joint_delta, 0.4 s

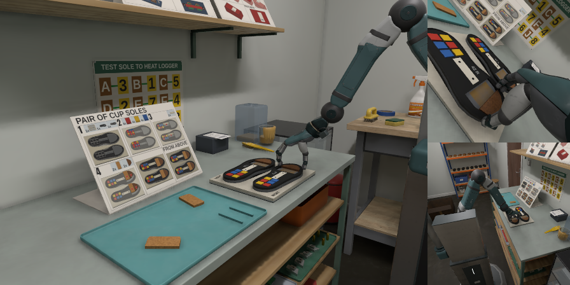R joints 74 26 129 -15 1, 209 -466 45, 2 -5 -100, 26 -96 5, 73, tips 15 3 125, 24 91 126, 7 91 126. Torso joints 630. Base. Camera 1249 58 422, -73 -64 -25, -66 75 0

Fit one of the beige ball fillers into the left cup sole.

R506464501535499499t500501500i500501500m500500500 B500500500
